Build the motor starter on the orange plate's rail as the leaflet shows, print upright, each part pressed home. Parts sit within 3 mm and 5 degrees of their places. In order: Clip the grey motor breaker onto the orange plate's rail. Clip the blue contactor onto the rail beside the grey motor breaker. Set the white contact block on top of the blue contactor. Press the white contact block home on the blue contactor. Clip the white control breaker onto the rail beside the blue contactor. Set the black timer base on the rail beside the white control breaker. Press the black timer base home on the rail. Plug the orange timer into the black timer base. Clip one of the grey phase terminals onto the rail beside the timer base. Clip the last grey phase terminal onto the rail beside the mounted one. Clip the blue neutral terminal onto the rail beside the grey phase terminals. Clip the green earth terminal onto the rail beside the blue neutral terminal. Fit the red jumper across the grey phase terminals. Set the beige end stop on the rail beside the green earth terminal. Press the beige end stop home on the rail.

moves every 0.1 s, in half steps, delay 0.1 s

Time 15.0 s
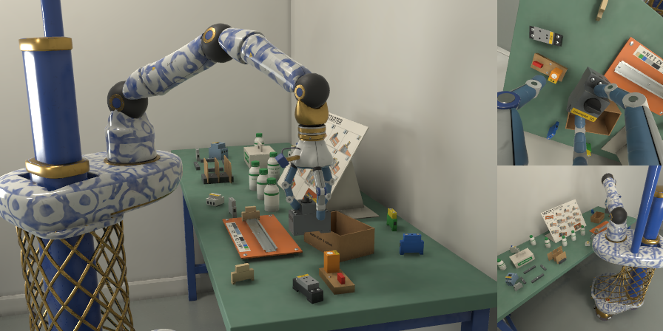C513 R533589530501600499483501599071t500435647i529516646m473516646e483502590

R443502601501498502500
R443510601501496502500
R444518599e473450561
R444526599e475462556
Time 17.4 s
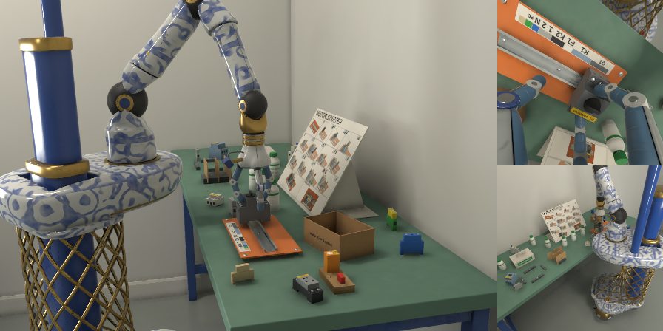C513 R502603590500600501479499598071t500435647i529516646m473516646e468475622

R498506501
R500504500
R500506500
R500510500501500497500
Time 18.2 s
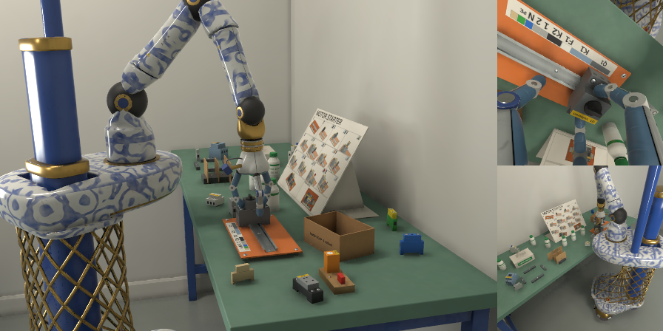C513 R502607590502600502479498598070t500435647i529515646m473515646e470476619

R500522500i494503503e509508481
Ri494504504m498504503e509510487
Ri494504504
R505514502m500504503
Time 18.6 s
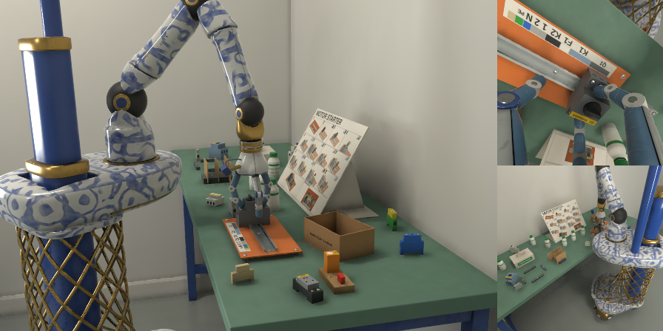C513 R502608590502600503479497598071t500435647i527515646m470516647e469476616

R505510502e499502494
R504502503e495498494
R504496503i501500499m503499497e493494499
R504496503i502500496m505498495e496496500
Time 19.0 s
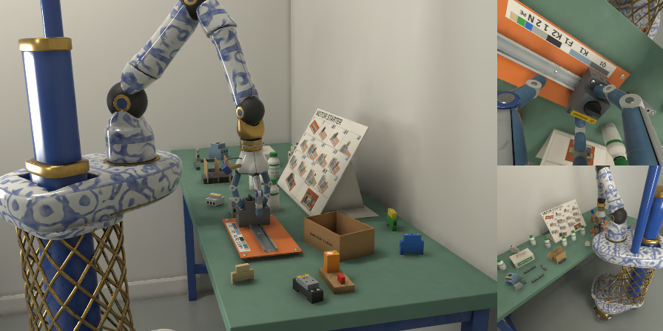C513 R502607590502600503479498598073t500435647i527516649m469518649e468475616

Ri503501495m503498495e497498499
Ri500501495m504497494
Ri496501497m504497497
Ri493500499m504497499
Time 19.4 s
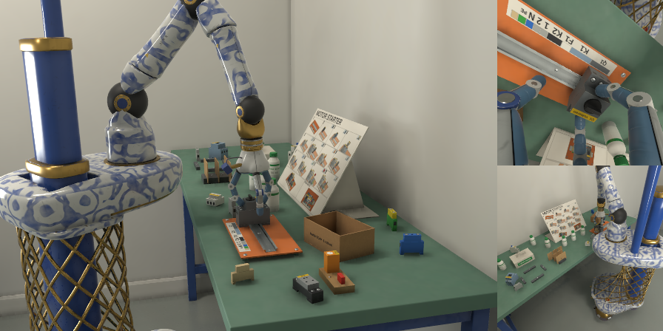C513 R502607591503600502479498598072t500435647i531517643m473515643e468475616

hold
Ri496499504m500501504
Ri492497504m502502505
R500502500t500509500i503502502m497503502
Rt500515500
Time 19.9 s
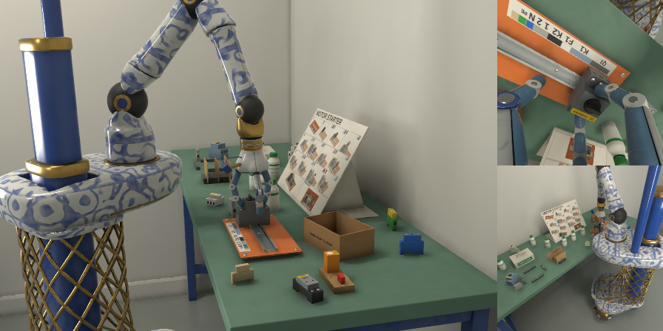C513 R502606590503600502479498598072t500435647i529517648m471516648e467474616

Rt500517500
Rt500513499
Rt500500499i503502500m495503500
Rt500506500i504502500m494503500
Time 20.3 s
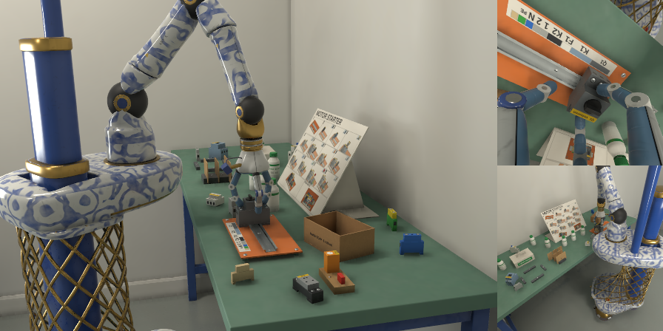C513 R502607591503600502479498598065t500452647i533519647m469518647e468475616

hold
hold
R500498500i501501500
R500484500
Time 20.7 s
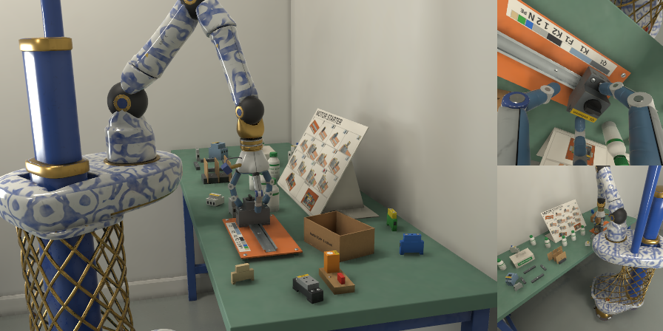C513 R502607591503600502479498598068t500458647i536520647m464521647e468475616

R500468500
R500452500
R500444500498500501500
R501450502
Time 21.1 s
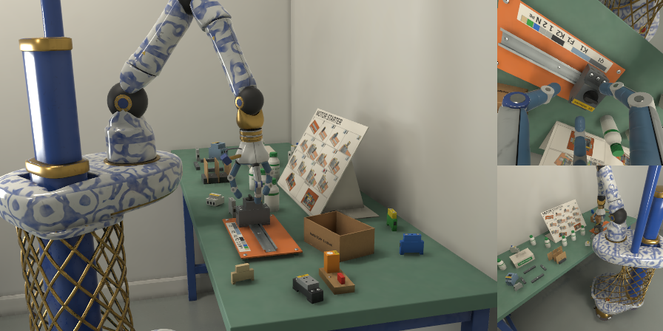C513 R502599590503600502479499598068t500458647i536521647m464521647e463471618

R501462502
R502478499
hold
hold
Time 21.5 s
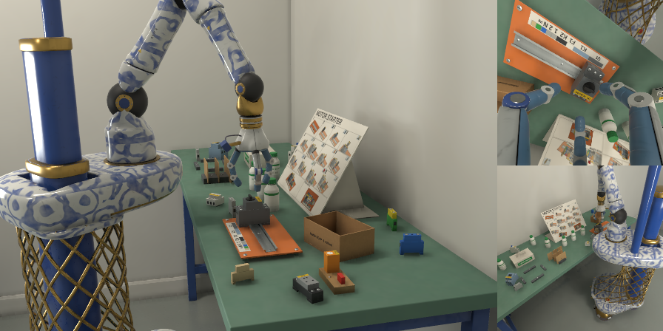C513 R502592591503600501479499598068t500458647i536521647m464521647e458468620

hold
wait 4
B502502500
B507508500
B514516500
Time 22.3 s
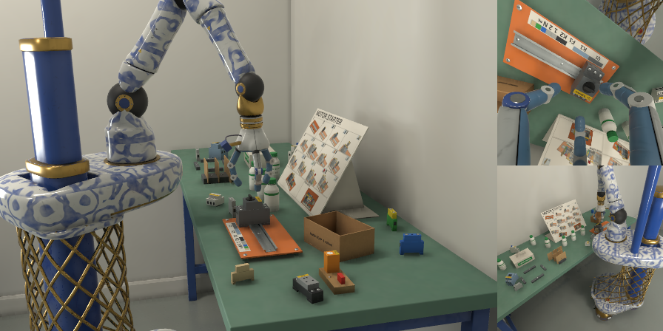C513 R502592591503600502479499598068t500458647i536521647m464521647e458468621

R499500503 B522524500
B530531500
B536538499
B540543499
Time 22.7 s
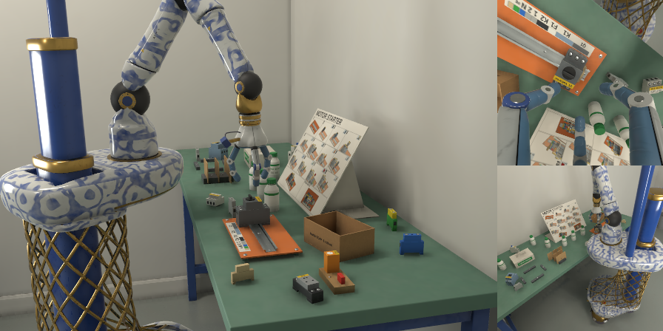C513 R501592603503600502479499598068t500458647i536521647m464521647e457468633

B543547499
B545549500
B546550500
B545549500
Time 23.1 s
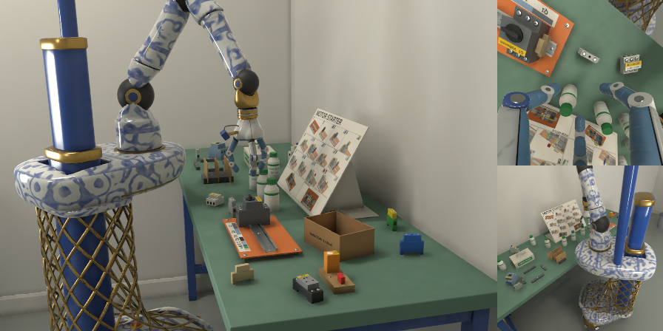C513 R500592633503600502479499598068t500458647i536521647m464521647e456468660

B543547499
B540543499
B535538499
B529532500
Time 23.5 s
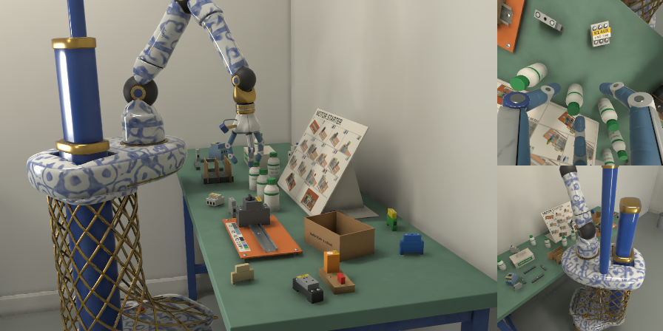C513 R498592660503600501480499598068t500458647i536521647m464521647e454468687

B523525500
B516517500
B508508500
hold
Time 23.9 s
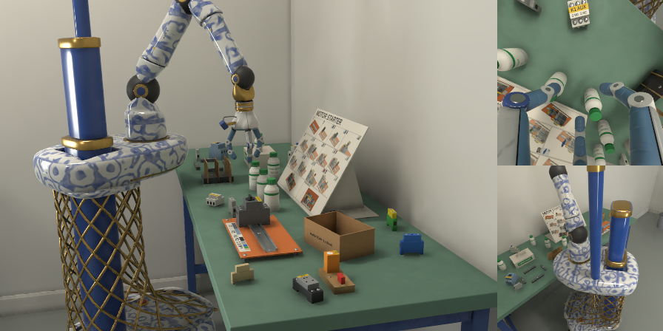C513 R497592673503600501480499598068t500458647i536521647m464521647e453468702

hold
hold
hold
R495500522500490500500
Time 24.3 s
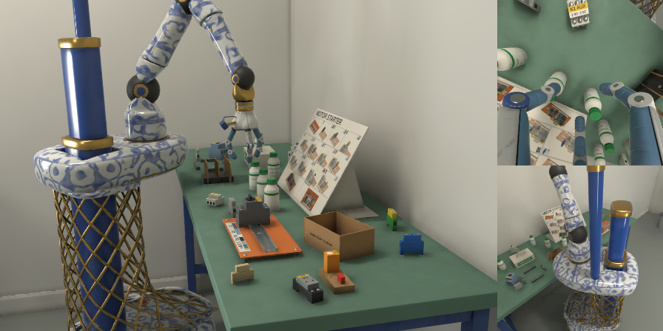C513 R497592673503600501480499598068t500458647i536521647m464521647e453468703

R491502546500480500500
R486502570498470501500
R483504587498462501500
R478504605500454500500
